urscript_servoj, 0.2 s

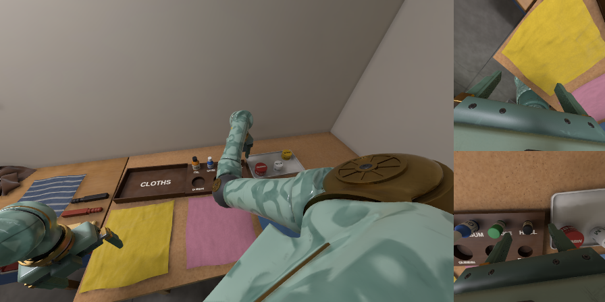R joints 51 -8 56 87 89 133 98, 458 -450 76, 0 -1 -100, -41 -91 0, 76. L joints 83 36 -93 111 108 -102 107, 417 132 134, 0 0 -100, -1 -100 0, 110. Torso joints 359. Base. Head -43 43. Camera 119 -56 601, 54 -50 -68, -68 -73 0
servoj([0.8815, -0.1433, 0.9763, 1.5138, 1.5573, 2.3251, 1.7071]) # right
rq_move(79) # right
servoj([1.4494, 0.6304, -1.6163, 1.9424, 1.8843, -1.7749, 1.8701]) # left
rq_move(0) # left
set_torso([0.359])
set_base([0.000, 0.000, 0.0000])
set_head([-0.7497, 0.7493])

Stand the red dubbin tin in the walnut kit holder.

servoj([0.8927, -0.1403, 1.0308, 1.6028, 1.4688, 2.3947, 1.5499]) # right
servoj([1.4497, 0.6298, -1.6165, 1.9427, 1.8844, -1.7752, 1.8711]) # left
set_base([0.000, 0.000, 0.0001])
set_head([-0.7485, 0.7496])
